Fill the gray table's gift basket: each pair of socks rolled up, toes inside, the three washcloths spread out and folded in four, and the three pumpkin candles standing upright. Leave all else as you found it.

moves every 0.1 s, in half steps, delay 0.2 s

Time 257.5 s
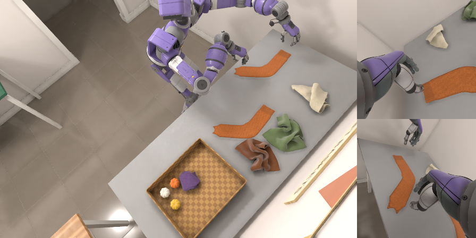C563 R547794480500600500598500481031t515524624i521570625m504570625r488571622e487768421 L624794502500600500422500562043t515482624i521424625m504424625r487423622e561761576

hold
hold
hold
hold
R500508500 L500508500t500498500i500502500m500502500r500503500
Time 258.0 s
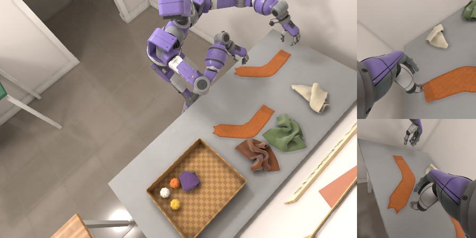C563 R547794480500600500598500481031t515524624i521570625m504570625r488571622e488768421 L624794502500600500422500562043t515482624i521424625m504424625r487423622e562761576

R499516503 L501516504t500496500i500505500m500505500r500505500
R500530506 L502530506500502500500t500496500r500505500
R501542508499500498500 L504542507500504500500t500496500i500504500m500504500
R499556511 L505556509500504500500t500494499i500503499r500502500
R499562509501500497500 L506560511500504500500t500499500i500501500
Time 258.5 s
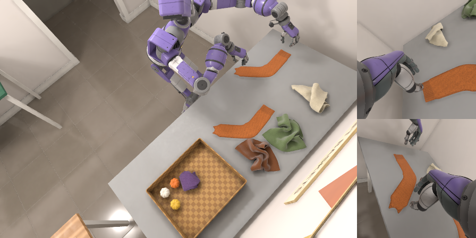C563 R547799480500600500598500481031t515524624i521570625m504570625r488571622e487770421 L624799503500600500422500563035t515478624i521428625m504428625r487428622e561762577

R499566511501500497500 L506566511500504500500t500496500i500503500m500502500
R499566511499500496500e487530504 L505564509500504500500t501488498i499507499m500504499
R499558511 L504558507500504500500t500501500i500499500m499500500
R500552506 L503552508500504500500
R499544504 L501544504i500496501
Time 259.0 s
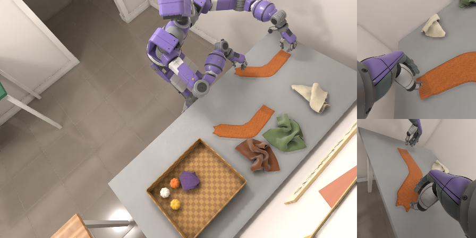C563 R547815483503600499598497481031t515524624i521570625m504570625r488571622e484778423 L626815505500600500425500566021t516469623i521435624m504432625r487430622e559768578

R499538503 L501538502m500499500
R500530500 L500532500
R500526500 L500526500
R500518500 L500518500
R500510500 L500510500
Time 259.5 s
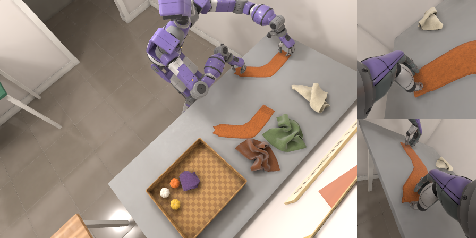C563 R547825484503600499598497481031t515524624i521570625m504570625r488571622e481784425 L626825506499600500425500567031t515476624i521430625m504430625r487430622e558773577

R500504500 L500504500
hold
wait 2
R500502500 L500502500
R500504500 L500504500
R500506500 L500506500
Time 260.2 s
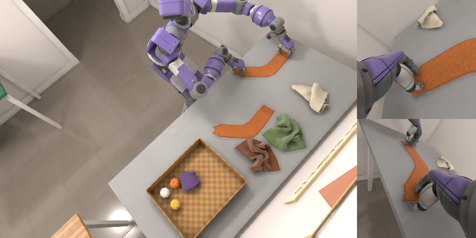C563 R547827484503600499598497481031t515524624i521570625m504570625r488571622e481785425 L626827506500600500425500567031t515476624i521430625m504430625r487430622e558774576

R500506500 L500504500
R500506500 L500504500
L500504500
hold
L500504500
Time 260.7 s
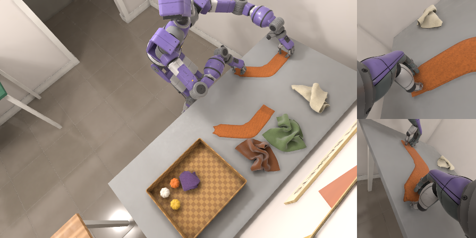C563 R547828484503600499598497481031t515524624i521570625m504570625r488571622e480785425 L626828506500600500425500567031t515476624i521430625m504430625r487430622e557774576

Rt500502500i500497500m500497500r500497500 Lt500499500i500501500r500504500
R504504499t500504499i500499500m500499499r500495500 Lt500493499i500504499m500502500r500506500
R506504498t501510498i500497499m500498499r500495500 Lt501487497i500508498m500503499
R506502498t501515497i500494499m500497499 Lt501484496i500509498m500505499
R506502498t501511498i500496499 L500504500t501488497i500507499r500502500
R506502498t501510497i500494499m500496500r500498500 Li500505499m500503499r500502500
R506502500t501507498i500495499m500496500r500497500 Lt500496499i500504499m500503500r500503500
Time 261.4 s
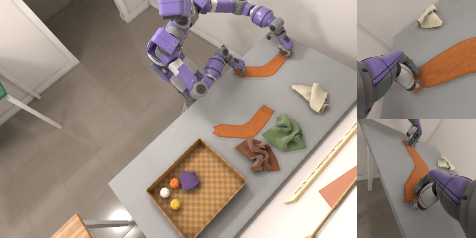C563 R548828484503600499598497481018t516533622i521566624m504567624r488566622e481785425 L626828506500600500425500567014t516464622i521438624m504433624r488436622e557774576

L501504502t500497499i500504499m500503500r500503500
R504502499t500503500i500497500m500497500r500497500 Lt500497499m500503500r500503500
R506502498t500503500i500497500r500497500 Lt500497499
R506502498i500497500m500498500r500497500 L500504500t500496499i500503499m500502500r500502500
R506502498t500504499i500496499m500498500r500497500 Li500504499
